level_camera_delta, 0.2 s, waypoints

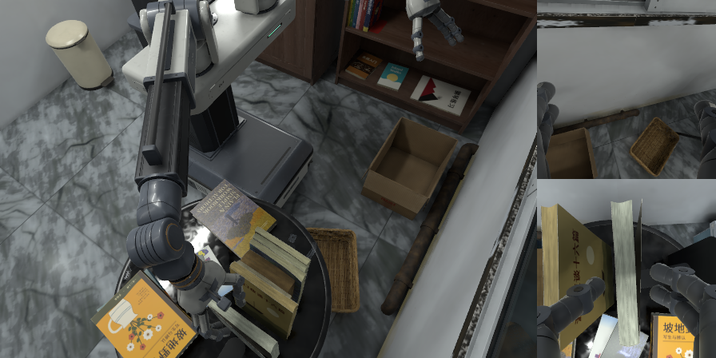R -123 701 113, 33 90 -27, -58 -4 -82, 42, tips 0 -29 145, 12 30 146, -12 30 146. L 402 617 753, 39 58 -72, -81 -16 -56, 126, tips 0 75 145, 12 -74 147, -12 -74 147. Camera 1593, -6 86 51, 100 7 0

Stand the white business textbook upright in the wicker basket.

R504526496500500500494t500507499i500495500m500495500
